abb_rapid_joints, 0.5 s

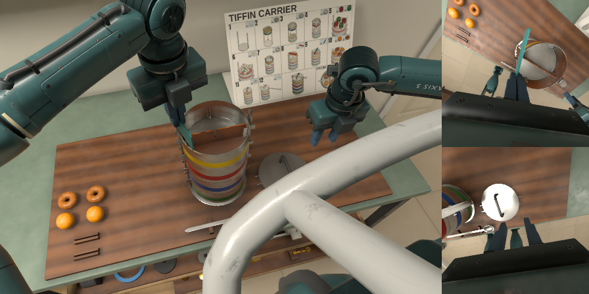R joints 105 59 -104 114 -84 86 60, 415 -254 195, 1 0 -100, -11 -99 0, 36. L joints 117 20 -98 83 115 -96 -106, 471 63 344, 0 0 -100, 20 -98 0, 1. Torso joints 455. Base. Camera 129 99 748, 52 -18 -83, -35 -94 -2
T_ROB_R: MoveAbsJ [105.4,58.9,-104.3,114.2,-83.6,85.7,60.3], vmax, fine, tool0;
T_ROB_R: g_MoveTo 36.3;
T_ROB_L: MoveAbsJ [117.5,20.1,-97.7,82.7,115.1,-95.6,-106.4], vmax, fine, tool0;
T_ROB_L: g_MoveTo 1.1;
Set_torso [455.1];
Set_base [0.0,0.0,0.0];

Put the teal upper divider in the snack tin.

T_ROB_R: MoveAbsJ [105.4,58.9,-104.3,114.2,-83.5,85.7,60.3], vmax, fine, tool0;
T_ROB_L: MoveAbsJ [112.4,8.8,-96.6,75.7,112.2,-92.9,-119.8], vmax, fine, tool0;
T_ROB_L: g_MoveTo 0.2;
Set_base [-0.2,-0.2,0.0];
